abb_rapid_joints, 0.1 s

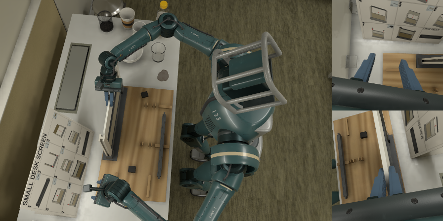R joints 97 26 -99 71 -57 66 -52, 562 -43 248, 0 53 -85, 100 1 0, 8. L joints 72 66 -62 102 73 -73 -157, 550 339 253, 52 -10 -85, -19 -98 0, 50. Torso joints 378. Base. Camera 317 510 1443, -1 -41 -91, -100 -8 4
T_ROB_R: MoveAbsJ [97.5,26.3,-98.8,71.4,-57.2,65.6,-52.3], vmax, fine, tool0;
T_ROB_R: g_MoveTo 7.6;
T_ROB_L: MoveAbsJ [71.5,66.3,-61.9,102.2,73.1,-72.9,-156.8], vmax, fine, tool0;
T_ROB_L: g_MoveTo 49.6;
Set_torso [378.0];
Set_base [0.0,0.0,0.0];

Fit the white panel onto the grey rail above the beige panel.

T_ROB_R: MoveAbsJ [96.3,26.4,-98.1,71.6,-58.3,65.2,-52.2], vmax, fine, tool0;
T_ROB_R: g_MoveTo 0.0;
T_ROB_L: MoveAbsJ [71.4,66.3,-62.0,102.2,73.0,-72.7,-156.8], vmax, fine, tool0;
Set_torso [379.7];
